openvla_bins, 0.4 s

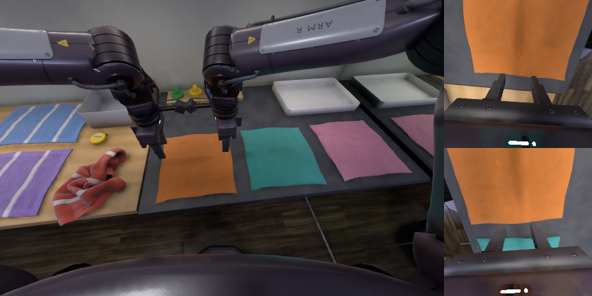R 7 -20 522, 0 61 79, -13 -78 61, 46. L -186 0 506, 0 61 79, 13 79 -60, 46. Base. Head 0 52. Camera 494, 0 -61 -79

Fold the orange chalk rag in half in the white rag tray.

128 134 135 128 128 128 106 128 134 135 128 128 128 108 128 128 128 128 128
